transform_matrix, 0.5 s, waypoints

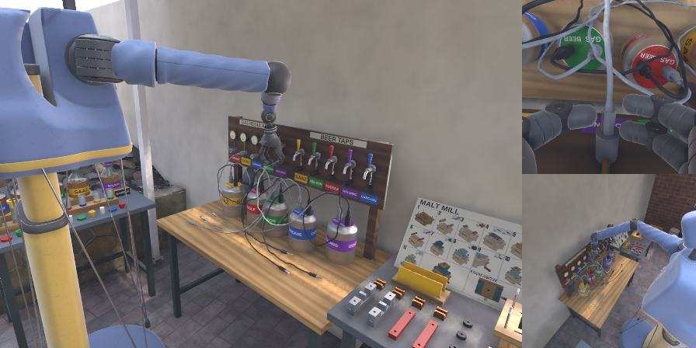R 900 -118 359, 15 -1 -99, -8 100 -2, 24, tips 0 -24 159, 15 23 160, -15 22 160. Base. Camera -212 -1355 845, 61 73 -31, 77 -64 2
matrix: -0.986 -0.085 0.147 0.900 -0.086 0.996 -0.005 -0.118 -0.146 -0.018 -0.989 0.359; gripper: 0.024; thumb: 0.000 -0.024 0.159; index: 0.015 0.023 0.160; middle: -0.015 0.022 0.160
base: 0.000 0.000 0.000

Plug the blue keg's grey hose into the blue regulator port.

matrix: -0.985 -0.085 0.148 0.891 -0.087 0.996 -0.005 -0.119 -0.147 -0.017 -0.989 0.363; gripper: 0.022; index: 0.015 0.021 0.160
